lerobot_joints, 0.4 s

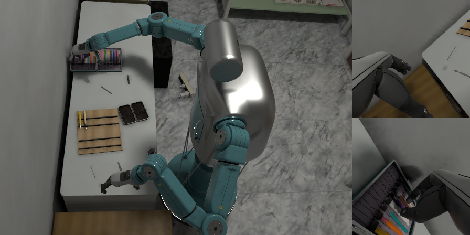R joints 75 46 -75 67 34 -58 30, 658 -452 208, -3 -44 -90, 100 -7 0, 5, tips 15 32 125, 16 61 125, 6 44 74. L joints 34 60 -12 131 51 -91 40, 465 322 334, 0 0 -100, -100 0 0, 96, tips 15 12 123, 21 -106 124, 4 -106 125. Torso joints 256. Base. Camera 471 874 1598, -15 -56 -82, -99 9 13
{"right_j1.pos": 74.6, "right_j2.pos": 46.2, "right_j3.pos": -74.5, "right_j4.pos": 67.1, "right_j5.pos": 33.8, "right_j6.pos": -58.4, "right_j7.pos": 30.2, "right_grip.pos": 6, "right_thumb_x.pos": 14.8, "right_thumb_y.pos": 32.2, "right_thumb_z.pos": 124.8, "right_index_x.pos": 15.9, "right_index_y.pos": 61.1, "right_index_z.pos": 125.4, "right_middle_x.pos": 6.5, "right_middle_y.pos": 43.8, "right_middle_z.pos": 74.1, "left_j1.pos": 33.7, "left_j2.pos": 60.3, "left_j3.pos": -12.2, "left_j4.pos": 130.7, "left_j5.pos": 51.1, "left_j6.pos": -90.6, "left_j7.pos": 40.2, "left_grip.pos": 100, "left_thumb_x.pos": 15.1, "left_thumb_y.pos": 12.0, "left_thumb_z.pos": 123.1, "left_index_x.pos": 21.2, "left_index_y.pos": -105.7, "left_index_z.pos": 124.2, "left_middle_x.pos": 4.1, "left_middle_y.pos": -106.2, "left_middle_z.pos": 125.3, "t1.pos": 255.6, "forward.pos": 0.0, "left.pos": 0.0, "turn_left.pos": 0.0}

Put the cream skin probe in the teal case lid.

{"right_j1.pos": 77.6, "right_j2.pos": 45.9, "right_j3.pos": -73.9, "right_j4.pos": 77.0, "right_j5.pos": 37.1, "right_j6.pos": -66.2, "right_j7.pos": 33.3, "right_grip.pos": 4, "right_thumb_x.pos": 14.8, "right_thumb_y.pos": 33.2, "right_thumb_z.pos": 124.8, "right_index_x.pos": 14.9, "right_index_y.pos": 60.1, "right_index_z.pos": 125.4, "right_middle_x.pos": 6.5, "right_middle_y.pos": 43.9, "right_middle_z.pos": 73.7, "left_j1.pos": 33.6, "left_j2.pos": 60.3, "left_j3.pos": -12.2, "left_j4.pos": 130.6, "left_j5.pos": 51.1, "left_j6.pos": -90.5, "left_j7.pos": 40.2, "left_grip.pos": 100, "left_thumb_x.pos": 15.1, "left_thumb_y.pos": 12.0, "left_thumb_z.pos": 123.1, "left_index_x.pos": 21.2, "left_index_y.pos": -105.7, "left_index_z.pos": 124.2, "left_middle_x.pos": 4.1, "left_middle_y.pos": -106.2, "left_middle_z.pos": 125.3, "t1.pos": 256.0, "forward.pos": 0.0, "left.pos": -0.1, "turn_left.pos": 0.0}
